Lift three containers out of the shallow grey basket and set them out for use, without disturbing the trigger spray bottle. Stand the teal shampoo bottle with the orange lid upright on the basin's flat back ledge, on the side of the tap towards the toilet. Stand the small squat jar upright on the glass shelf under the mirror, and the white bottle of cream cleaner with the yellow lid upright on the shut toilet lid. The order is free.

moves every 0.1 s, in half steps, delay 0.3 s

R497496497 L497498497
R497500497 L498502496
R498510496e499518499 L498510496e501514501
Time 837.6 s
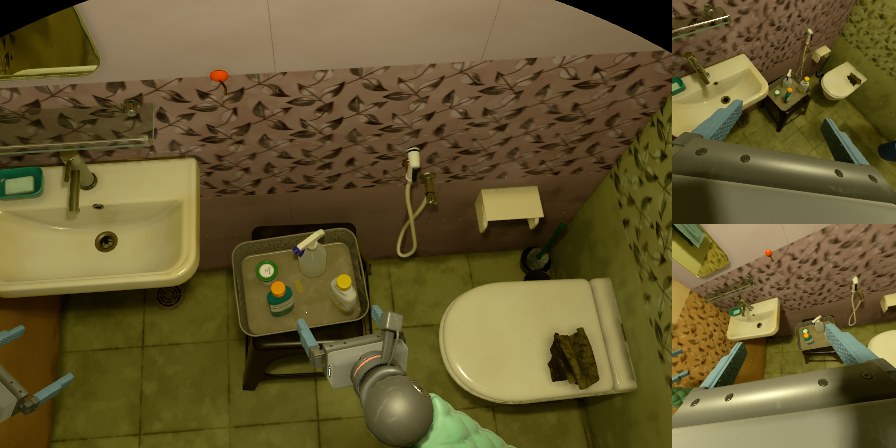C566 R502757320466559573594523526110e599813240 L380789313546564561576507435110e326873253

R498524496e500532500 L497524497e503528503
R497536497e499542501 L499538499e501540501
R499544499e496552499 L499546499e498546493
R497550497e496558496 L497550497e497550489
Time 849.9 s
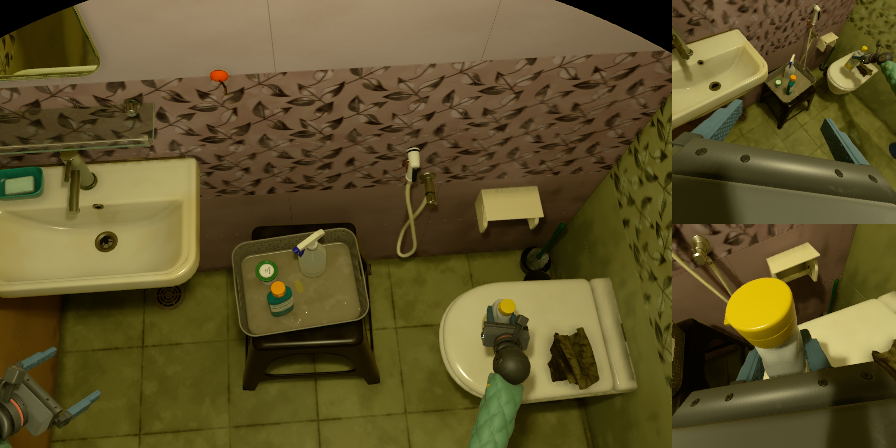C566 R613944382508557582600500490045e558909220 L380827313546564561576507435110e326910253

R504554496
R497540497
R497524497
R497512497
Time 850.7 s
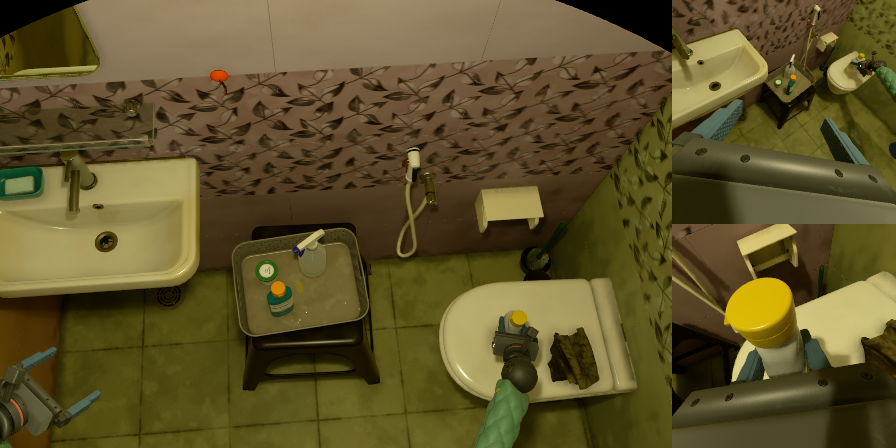C566 R625963380513557581599500484045e558908225 L380827313546564561576507435110e326910253

R499502499500500500530
hold
hold
hold
hold
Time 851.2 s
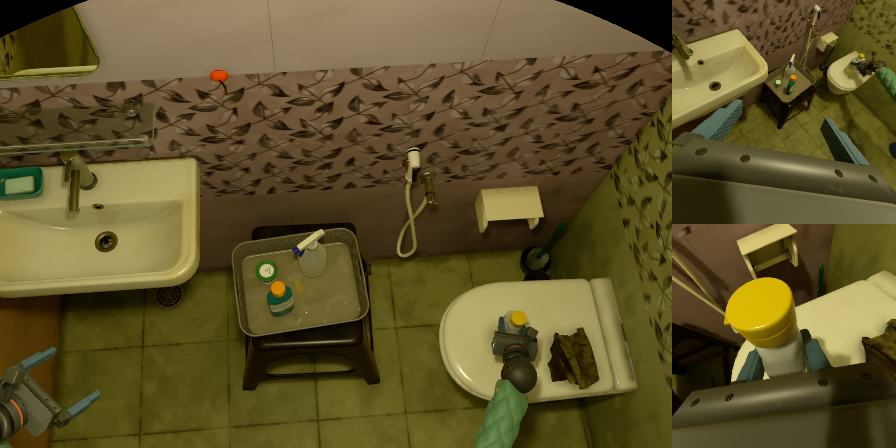C566 R625964380513557581599500484045e558908226 L380827313546564561576507435110e326910253

hold
hold
hold
hold
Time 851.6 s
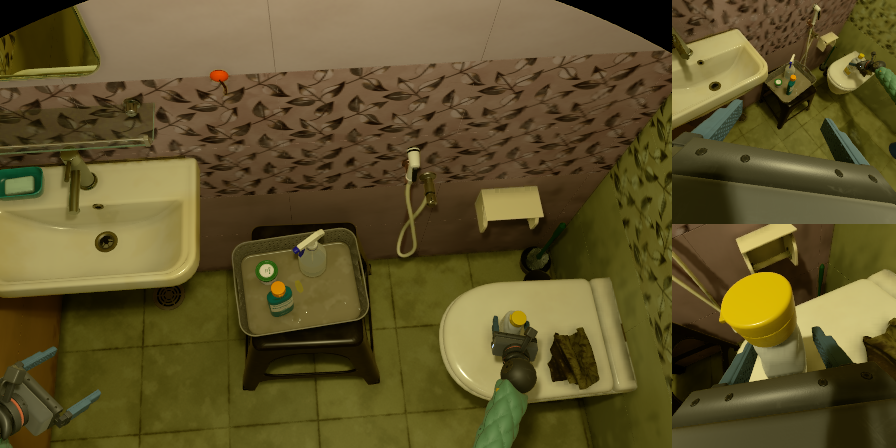C566 R625965380513557581599500484075e558908226 L381827313546564561576507435110e326910254

R497484483
R493470463
R489456438e502512436
R486446418e499514417
R481448406e498514402
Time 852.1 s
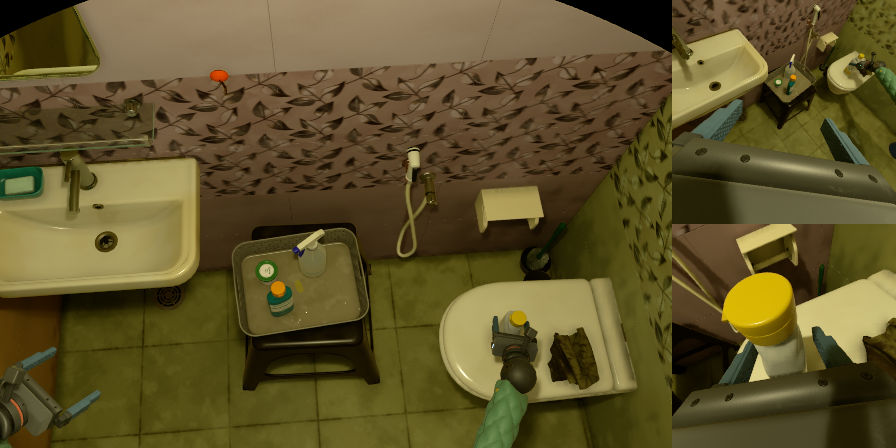C566 R624964379513557581599500484075e558909225 L380827313546564561576507435110e326910254

R475454398e496512395
R460462402500498500500e485514399
R442464421500496500534e476514414
R415478465501496499500e463522452
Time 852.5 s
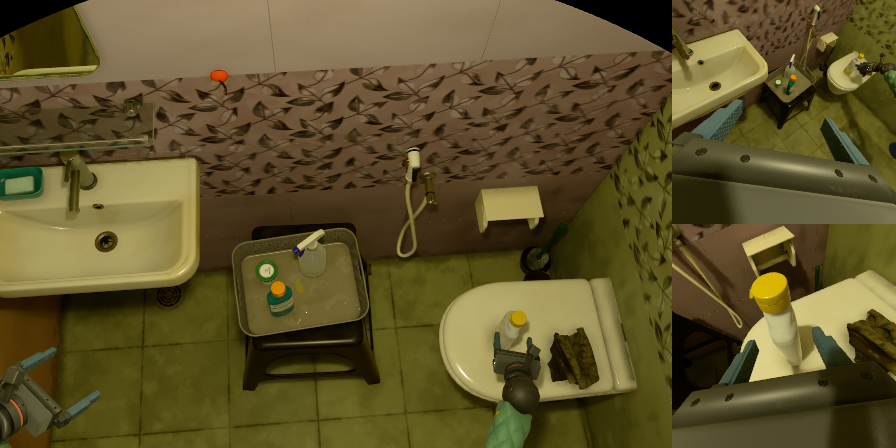C566 R622954363513557581599500484075e558911206 L380827313546564561576507435110e325910253

R396492509503494500500e454528493 L497498497
R384502534503492500500
R384500536503492500500
R385500532503492500500
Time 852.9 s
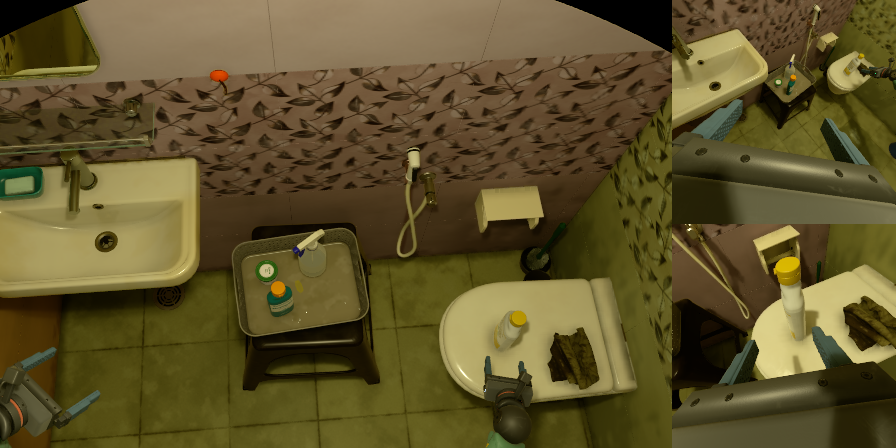C566 R613948348512557581599500485075e554915188 L380827313546564561576507435110e326910253

R384500531503492500500 L498496496
R386498531503492500500
R384500531503490500500
R385500529503490500500
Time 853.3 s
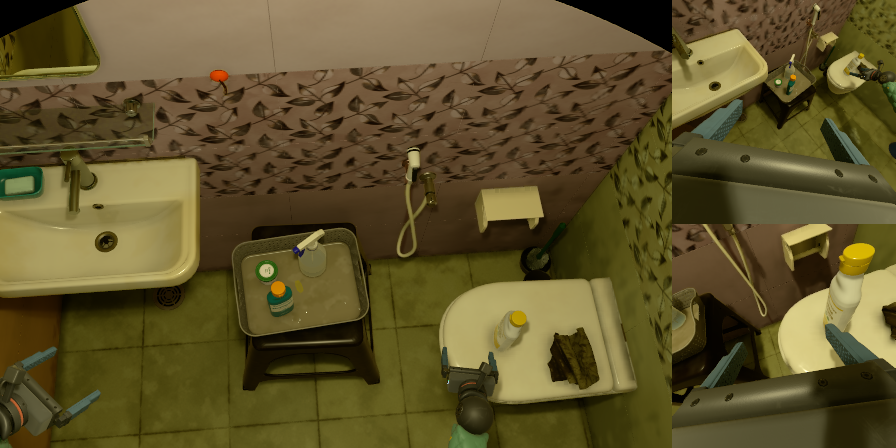C566 R587949355508556583600499491109e543921190 L380827313547564561576507435110e326910254

R383498528503488500500
R379498527504486501500
R382498524504484501500
R380498520504482501500
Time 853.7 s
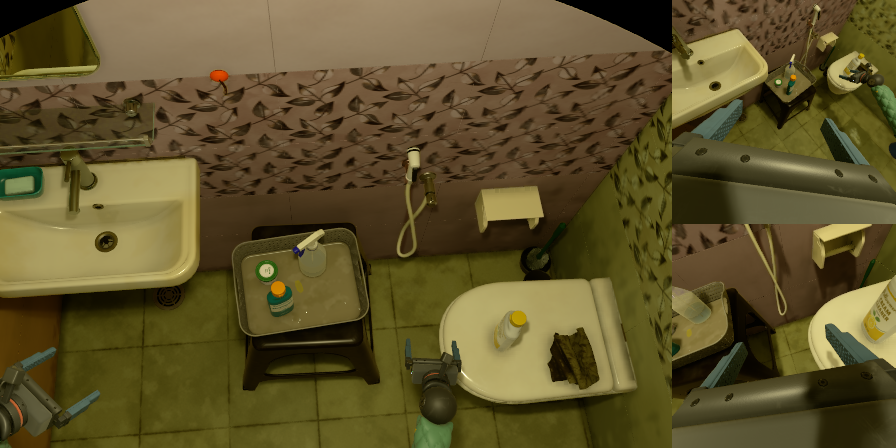C566 R566950360504555584600499496109e532927193 L380827313546564561576507435110e326910254

R382498515504480501500
R377498514504478501500
R380494517503478500500
R382492518503480500500
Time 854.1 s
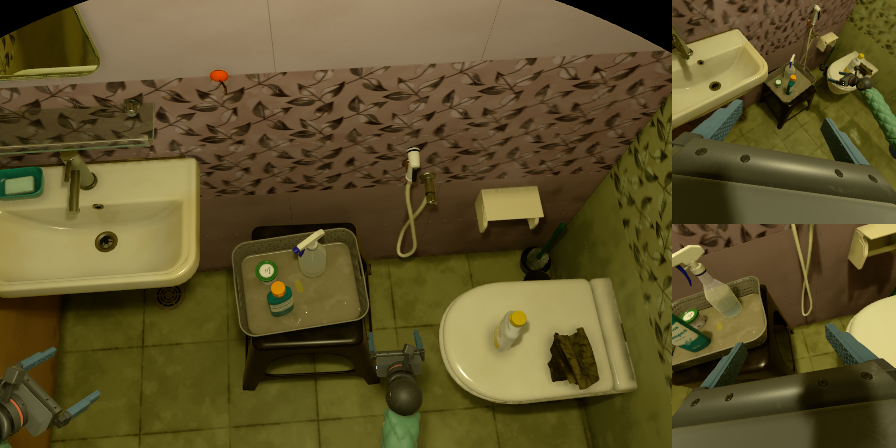C566 R538950367493552585600500508109e524929195 L380827313546564561576507435110e326910254

R383492519504482501500
R379492521504484501500
R383494519501484501500
R386492519501486501500
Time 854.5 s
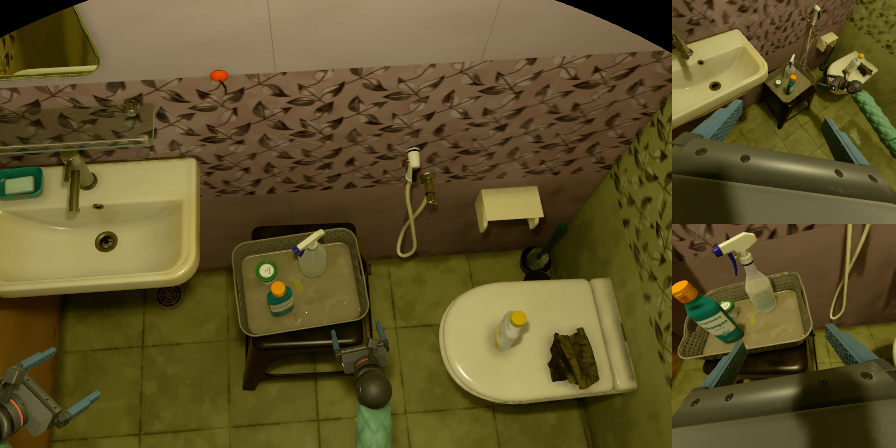C566 R513950370481550584597499523109e521931198 L380827313546564561576507435110e326910254

R396492520504486501500
R411494516504488501500
R430492514501492501500
R449494507500494500500
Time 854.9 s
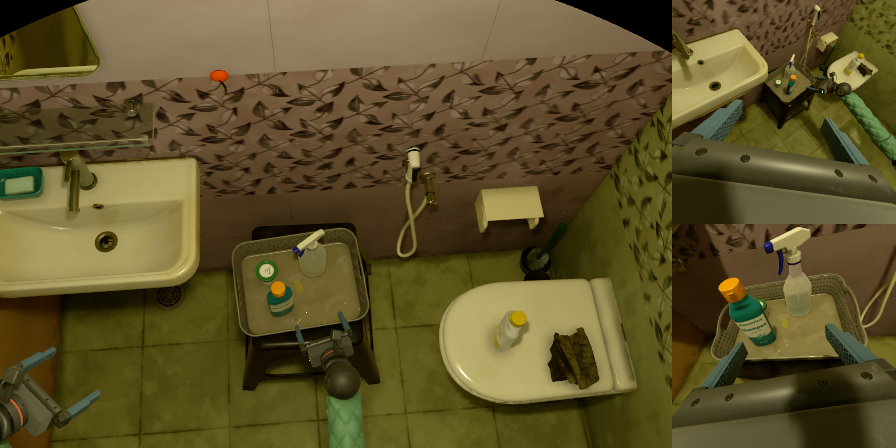C566 R489949375471549582594500533109e513932204 L380827313546564561576507435110e326910254

R466496504500496500500
R484496502
hold
hold
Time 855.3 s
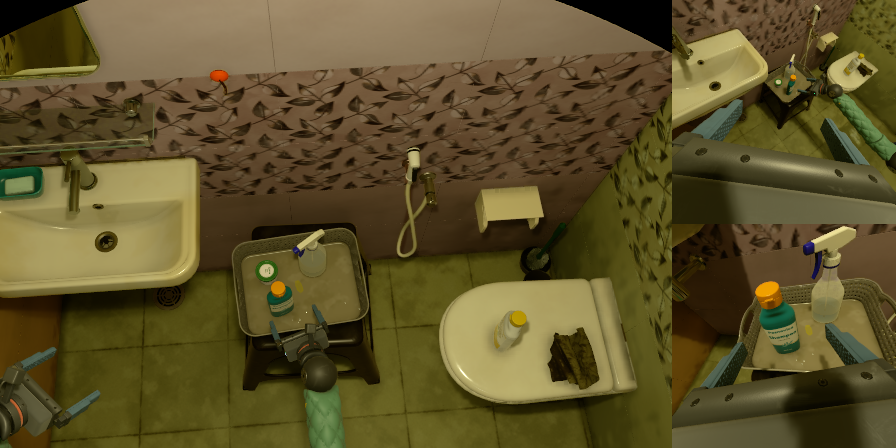C566 R473949378466547581592500539109e508933208 L380827313546564561576507435110e326910254

hold
hold
hold
R500498497
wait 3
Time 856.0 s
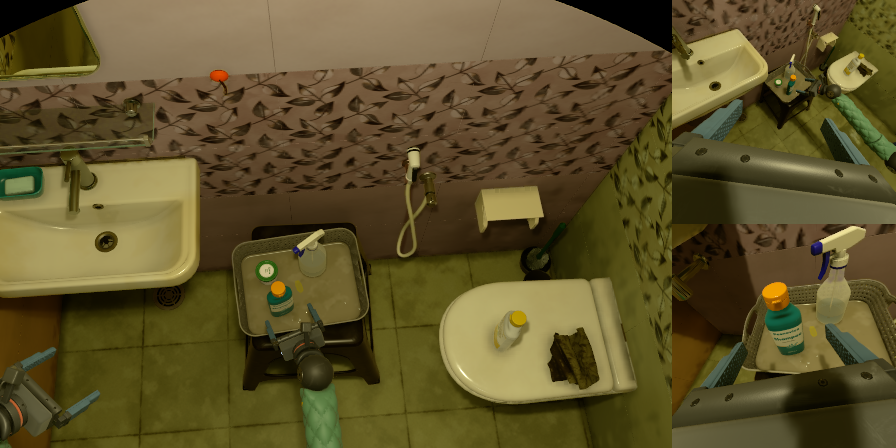C566 R471949378465547581592500540109e507934209 L380827313546564561576507435110e326910254

R495506511
R489516523
R481530537
R479540546
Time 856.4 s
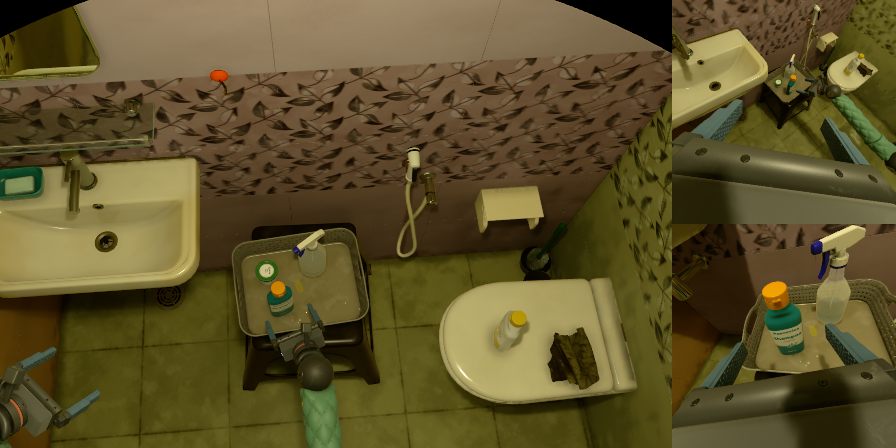C566 R472949378465547581592500540109e507934209 L380827313546564561576507435110e326910254

R478538553
R479534549
R479528543
R483522536500500500477
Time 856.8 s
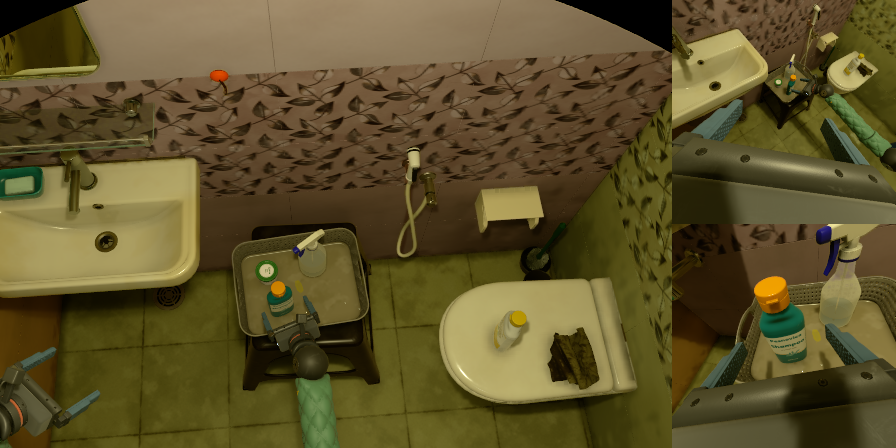C566 R468956387465547581592500540109e505933216 L380827313546564561576507435110e326910254

R487514526
R491506519
R496502507
hold
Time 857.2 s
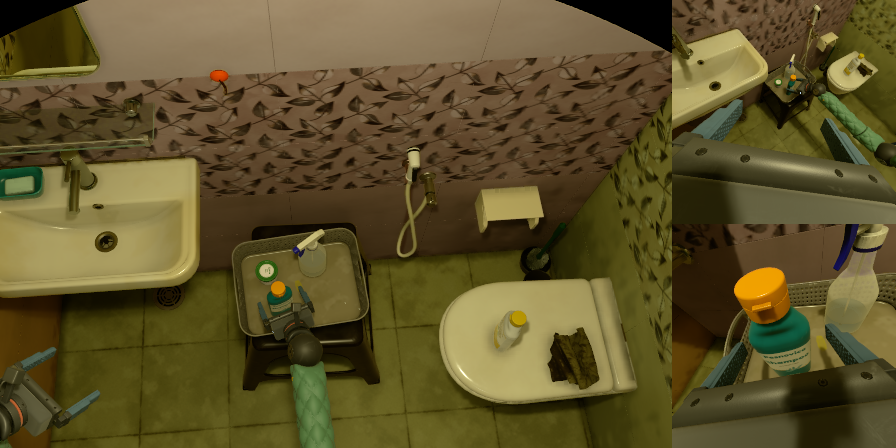C566 R464962395465547581592500540109e501932225 L380827313546564561576507435110e326910254

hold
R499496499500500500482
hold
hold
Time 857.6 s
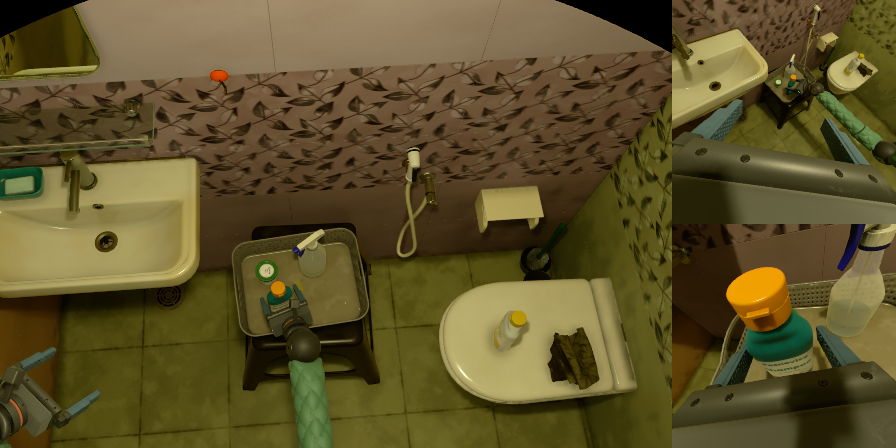C566 R463963398465547581592500540086e501932228 L380827313546564561576507435110e326910254

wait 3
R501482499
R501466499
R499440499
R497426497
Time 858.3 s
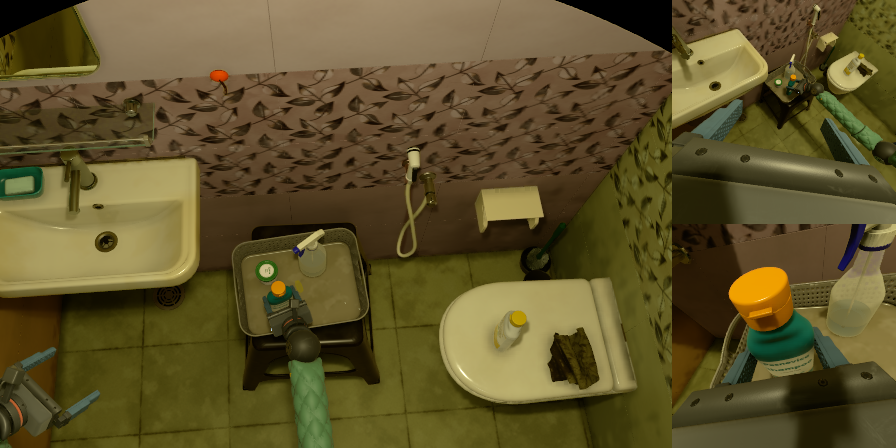C566 R463963398465547581592500540070e500932228 L380827313546564561576507435110e326910254

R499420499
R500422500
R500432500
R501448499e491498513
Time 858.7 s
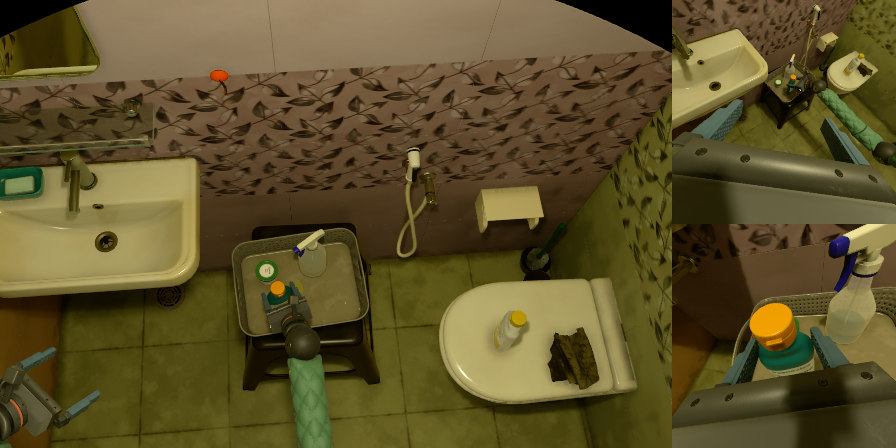C566 R463955398465547581592500540071e500932228 L380827313546564561576507435110e326910254

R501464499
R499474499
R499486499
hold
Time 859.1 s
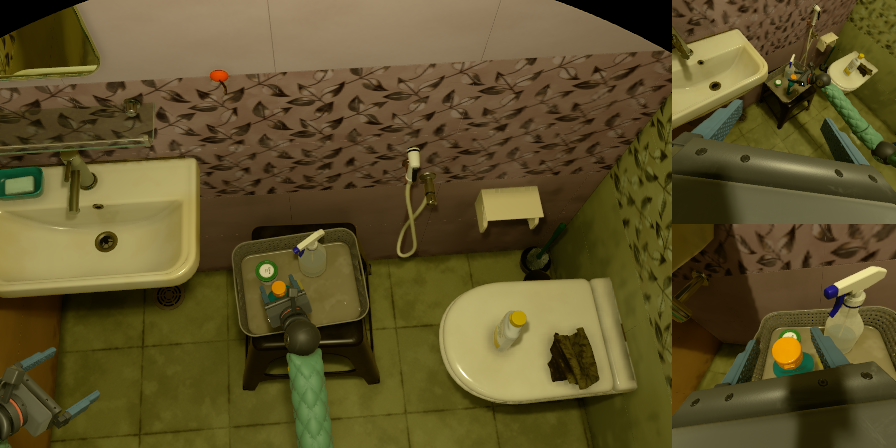C566 R463941398465547581592500540071e499932229 L380827313547564561576507435110e326910254

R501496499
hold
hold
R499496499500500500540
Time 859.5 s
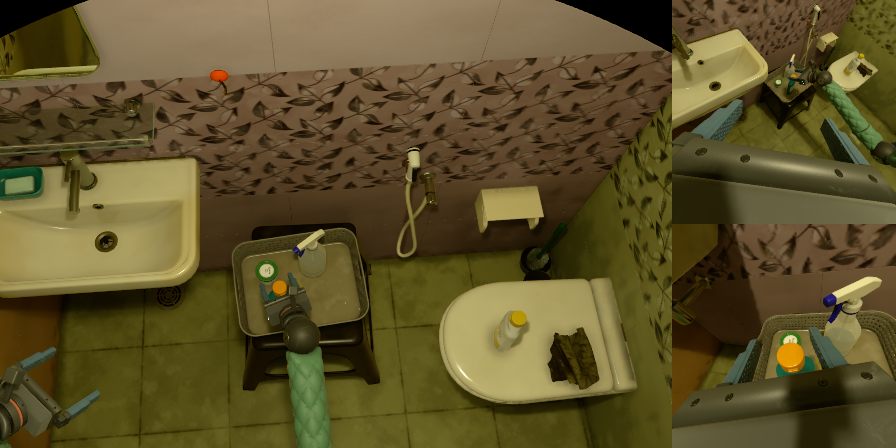C566 R463937398465547581592500540068e498931230 L380827313546564561576507435110e326910254

R499496499500500500540
R500496497500500500540
R501498499500500500531
hold
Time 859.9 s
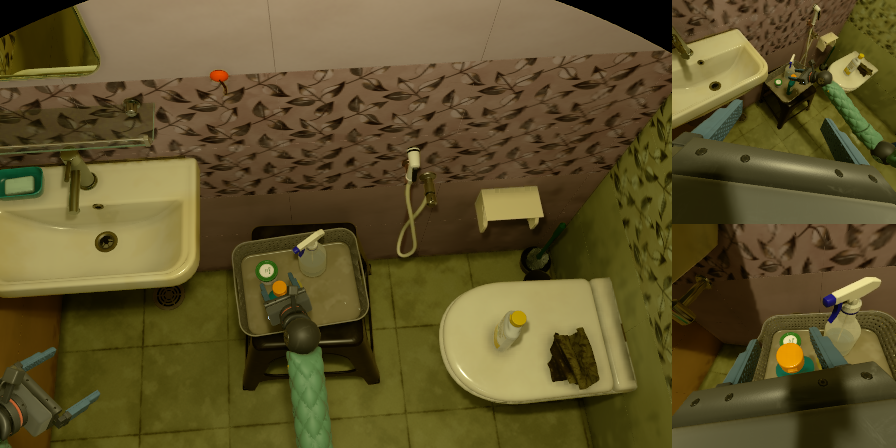C566 R463937398465547581592500540069e498931230 L380827313546564561576507435110e326910254

hold
hold
R501506496
R504522490500496500500
R508544483500494500500
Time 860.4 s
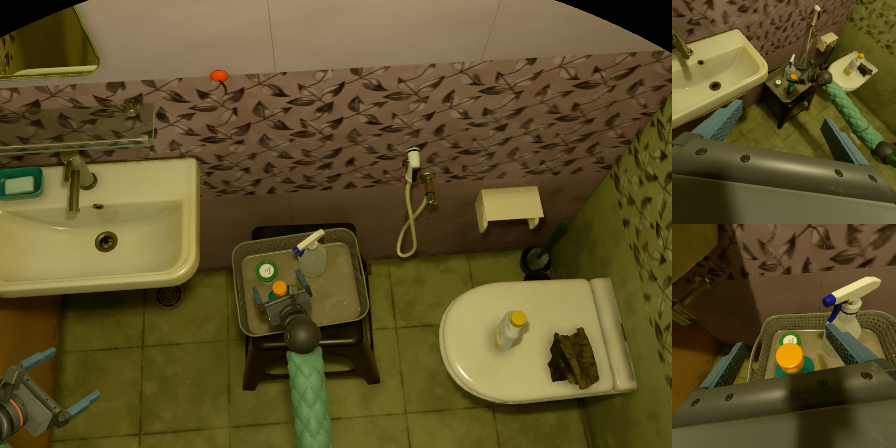C566 R463937398465547581592500540110e498931230 L380827313546564561576507435110e326910254

R515564478500492500500
R512574478501490501500
R512576481501490501500
R503568494500492500500
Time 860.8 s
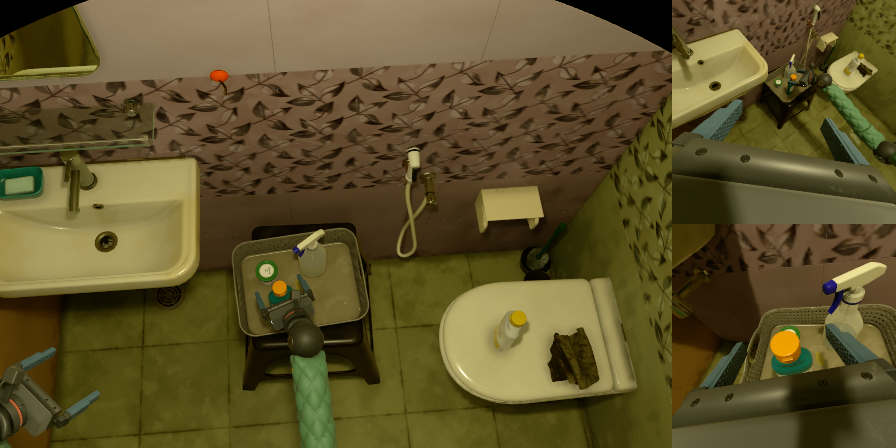C566 R465944396462548580590500543110e502931228 L380827313547564561576507435110e326910254

R491554513500494500477
R485534525
R488518519
R492504512
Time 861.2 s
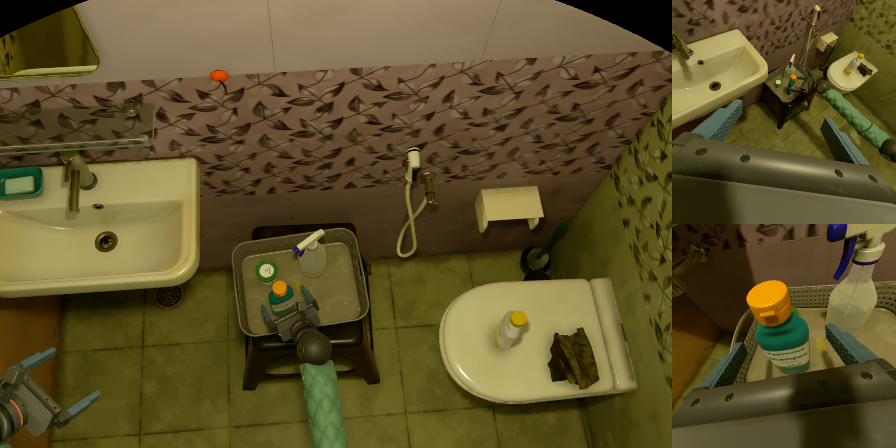C566 R466958393458547577588500548110e510930226 L380827313546564561576507435110e326910254

hold
hold
R499496499500500500481
hold
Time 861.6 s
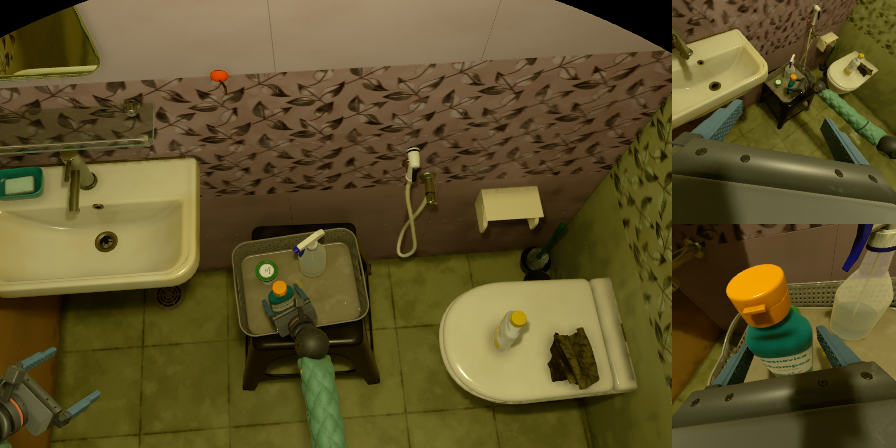C566 R464964398457547577587500549087e510929231 L380827313547564561576507435110e326910254

hold
hold
hold
hold
R499482499
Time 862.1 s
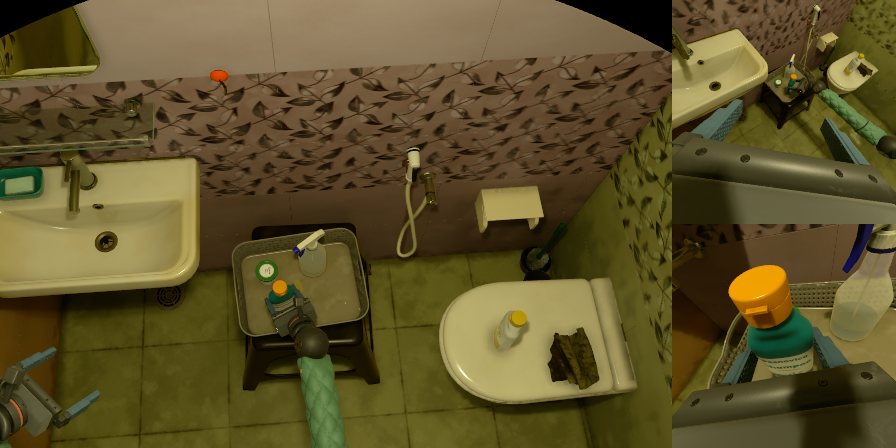C566 R464963398457547577587500549070e509929231 L380827313546564561576507435110e326910254

R499466499
R499442499
R500424497
R501414499e492500509
R499422499
R497434500
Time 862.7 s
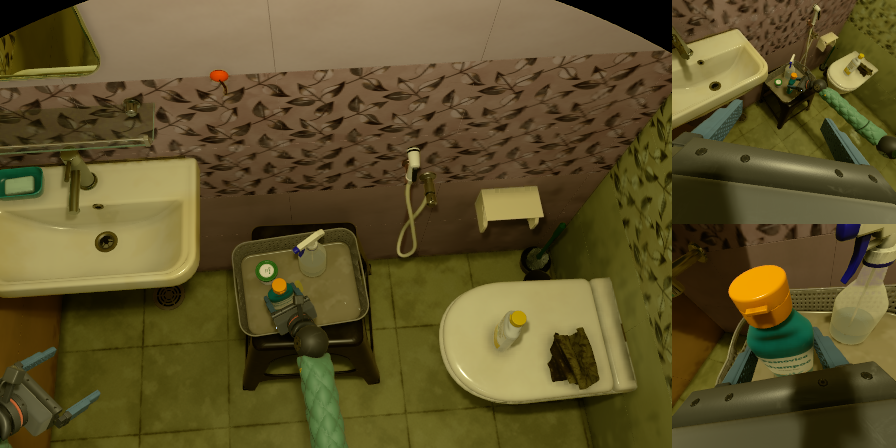C566 R464958398457547577587501549070e509929231 L380827313546564561576507435110e326910254

R500444500
R500460497
R499474499
R499484499
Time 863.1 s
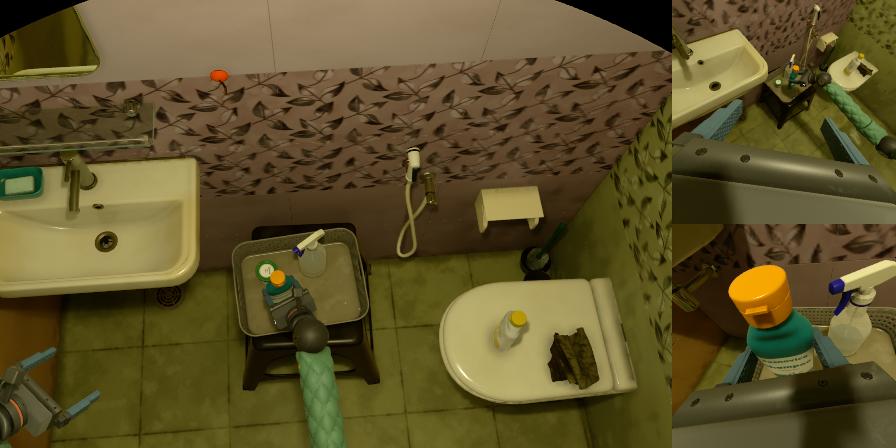C566 R464944397457547577587500549070e509929231 L380827313546564561576507435110e326910254

hold
hold
hold
hold
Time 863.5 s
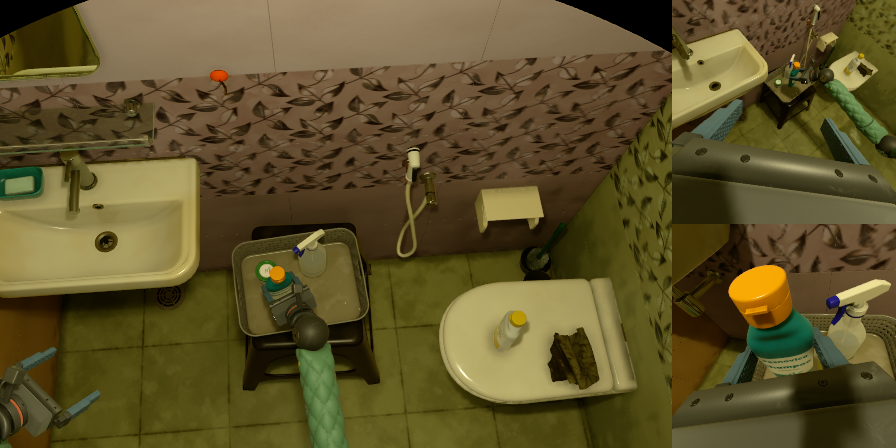C566 R464937398457547577587500549070e509929232 L380827313546564561576507435110e326910254

hold
R497496497
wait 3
R490478505501496499500
R481458512501492499500
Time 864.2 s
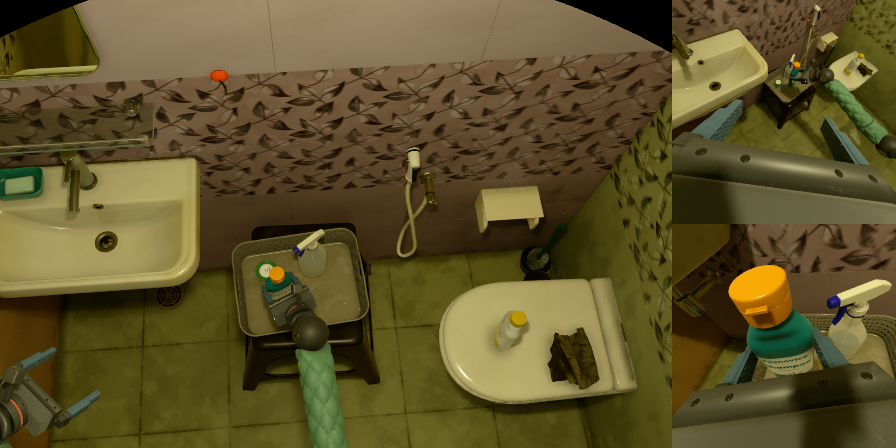C566 R464937397457547577587501549070e509929232 L380827313546564561576507435110e326910254

R469432518500486500500
R460414525500482500500
R454402528500480500500e504470578
R450396530500480500500
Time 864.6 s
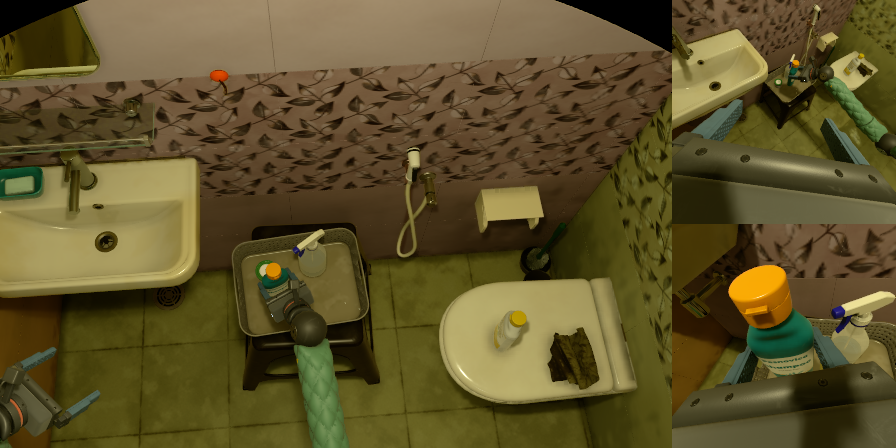C566 R461932399454547575585500552070e510928234 L380827313546564561576507435110e326910254

R450392530500480500500
R450394530500480500500
R452392531501480501500e490456589
R450392533501482501500e483454588
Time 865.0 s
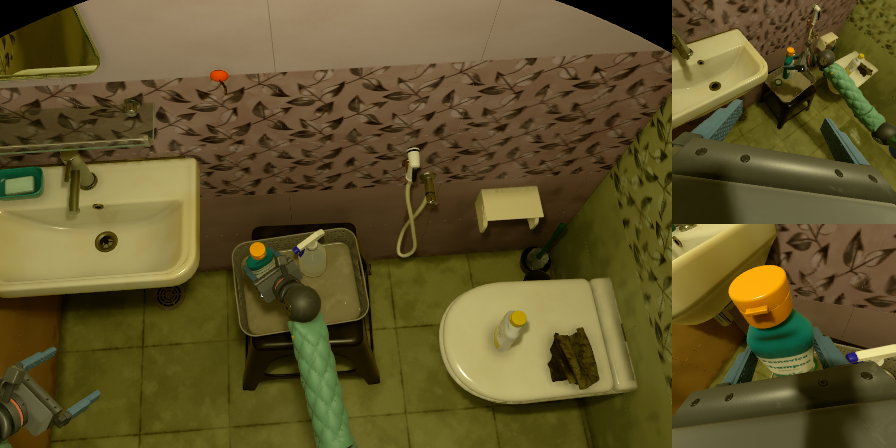C566 R451912406444547568577500564070e512923248 L380827313546564561576507435110e326910254

R453394533500484500500e479452587
R454394534500486500500e476448587
R453398536500490500500e470448582
R453398541501494501500e465444582
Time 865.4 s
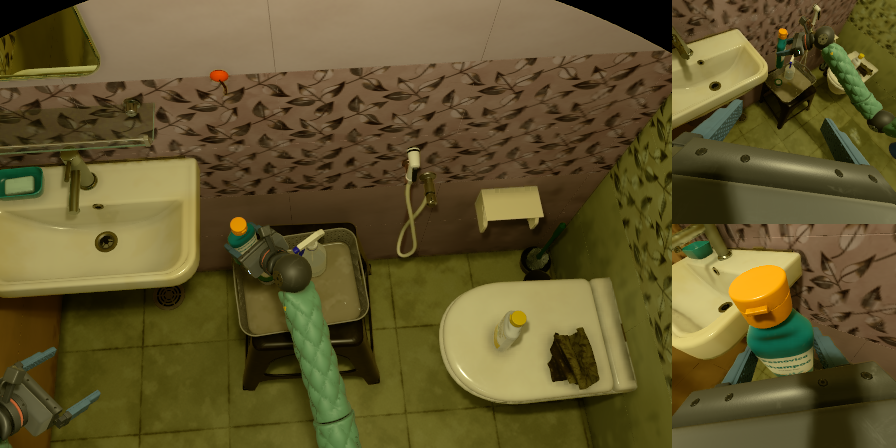C566 R441891413435547560568500573070e511914265 L380827313546564561576507435110e326910254

R449406548e455444581
R441420557501502499500e443442578
R430444566501504499500e433444572
R425462572500506500500e427444566
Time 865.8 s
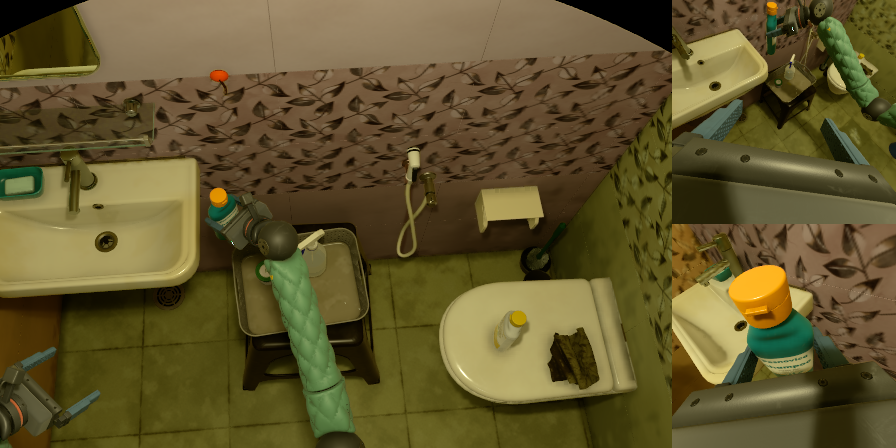C566 R433873420431547556563501578070e506904282 L380827313546564561576507435110e326910254

R420484565e425452553
R417496557501504501500
R421504549
R426506544
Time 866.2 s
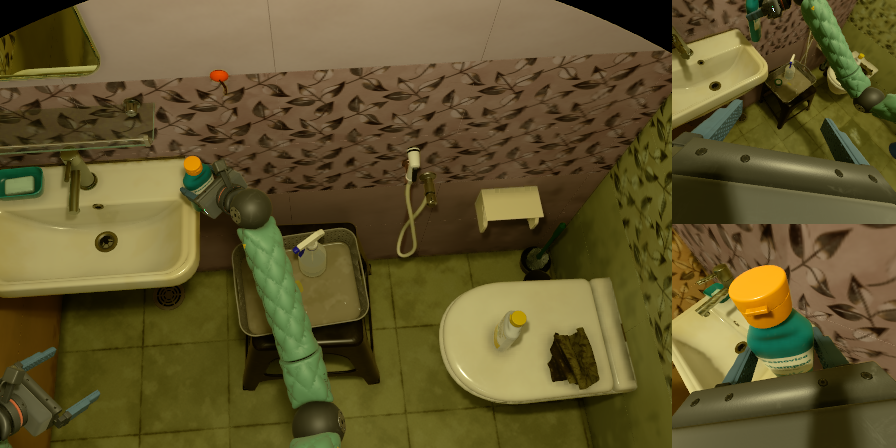C566 R417861436433547557565500576070e494892296 L380827313546564561576507435110e326910254

R429504541
R436508536
R451518526e448470520
R469524518e459480511
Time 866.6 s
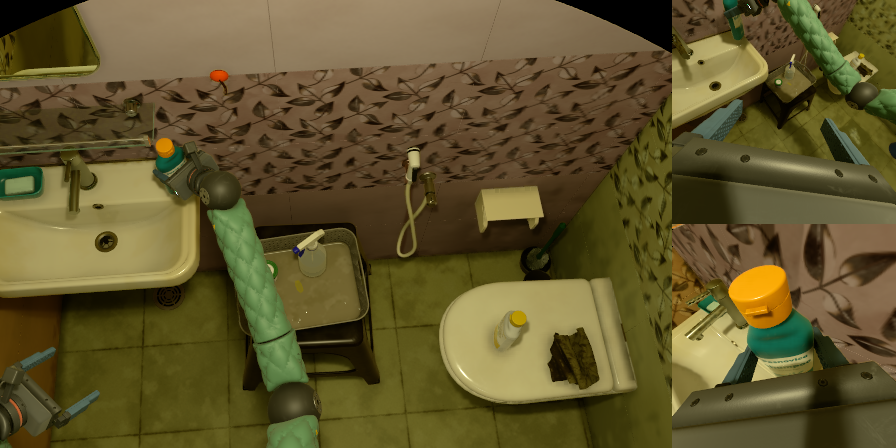C566 R400862446433547558566500576070e481884304 L380827313546564561576507435110e326910254

R486526506
R499518501
R503508497
hold
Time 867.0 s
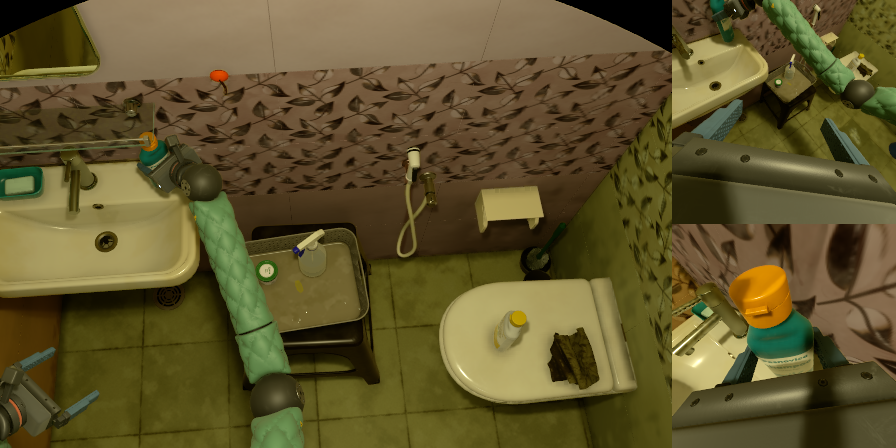C566 R391867452433547558566500575070e472879307 L380827313547564561576507435110e326910254

hold
R501502499
R501502499499500499530
hold
hold
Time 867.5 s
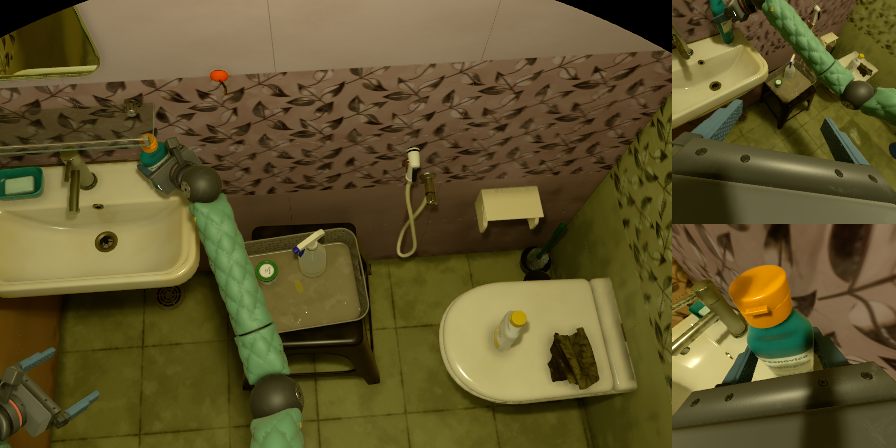C566 R391868452433546558566500575070e471880307 L380827313547564561576507435110e326910254

hold
hold
hold
hold
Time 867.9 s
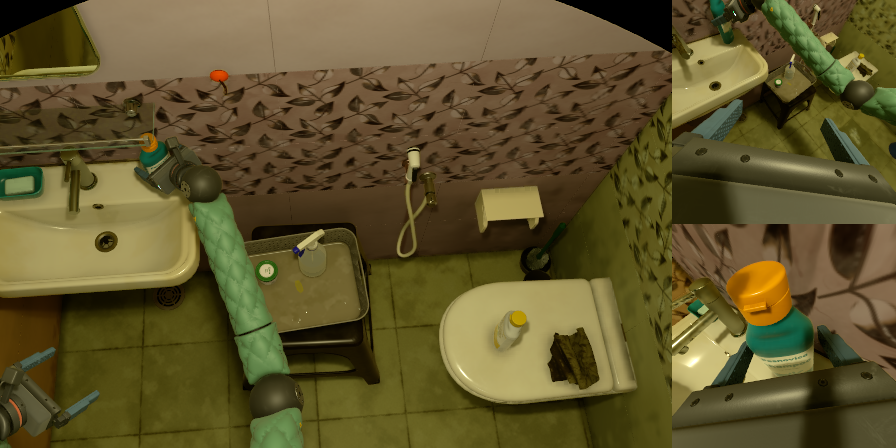C566 R391869452433547558566500575100e471879307 L380827313547564561576507435110e326910254

hold
hold
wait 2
R503496497
hold
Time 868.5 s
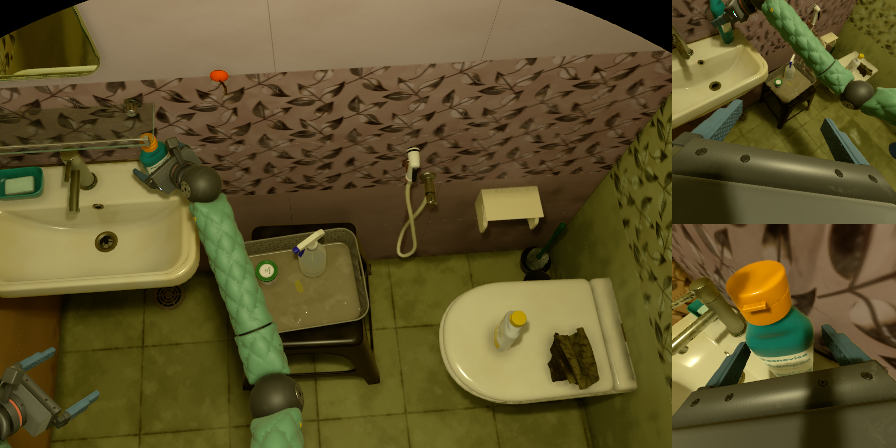C566 R391869452434547558566500575100e471879307 L380827313547564561576507435110e326910254

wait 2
R512488487
R527478474
R548466463
R567458458499500499500e542516490
R585454462496500496500e551506495
R598460471494500492500e558494502
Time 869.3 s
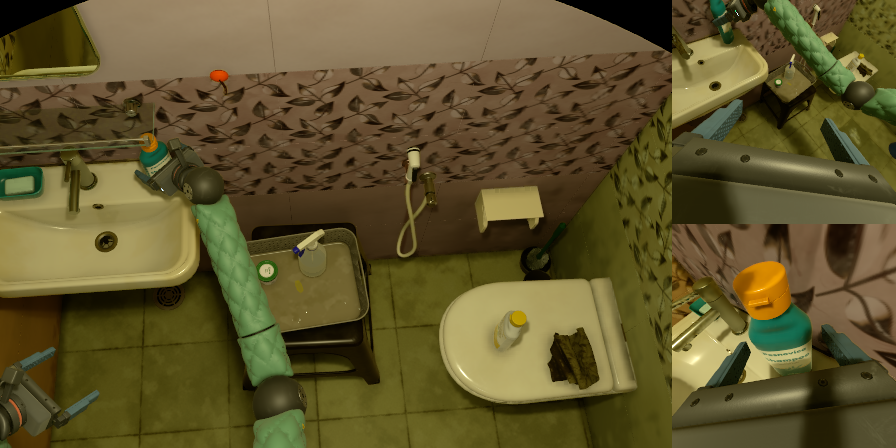C566 R393867450434547558566500575100e474881306 L380827313547564561576507435110e326910254

R605462478493500490500e564484508
R603474478490498490507e560484506
R590504474493496493500e554500495
R570538467494494495500e546520477
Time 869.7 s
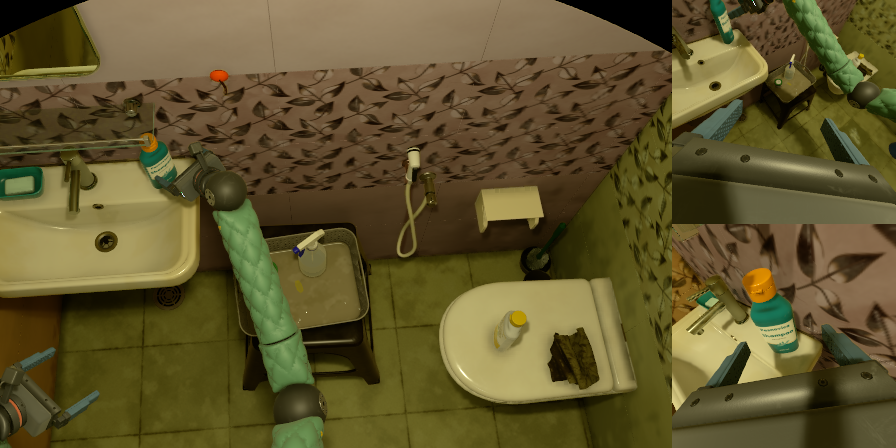C566 R410859443435550557566500575100e486884304 L380827313547564561576507435110e326910254

R548574460497494497500e534540461
R531586458e525548452
R527598457500498500500e522554447
R524594457e518552446
